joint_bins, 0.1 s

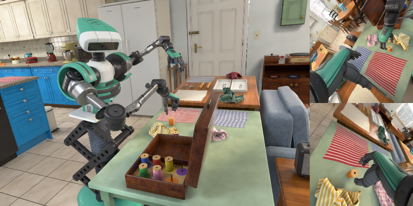R joints 67 18 -68 104 58 -70 6, 428 119 95, 1 -1 -100, 34 94 0, 52, tips 15 13 125, 24 80 125, 7 80 126, -10 40 66, -21 39 59. L joints 97 98 -62 121 110 -75 -9, 399 336 304, 0 0 -100, -82 57 0, 96, tips 15 12 123, 21 -106 124, 4 -106 125, -13 -107 122, -28 -104 102. Torso joints 218. Base. Camera 815 -1042 564, -37 87 -32, 93 36 -9

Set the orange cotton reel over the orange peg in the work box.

124 128 125 125 124 132 126 138 128 128 128 128 128 128 128 128 128 128 128 128 128 128 128 128 128 128 128 128 128 128 255 128 128 128 128 128 128 128 128 128 128 128 128 128 128 128 128 128 128 128
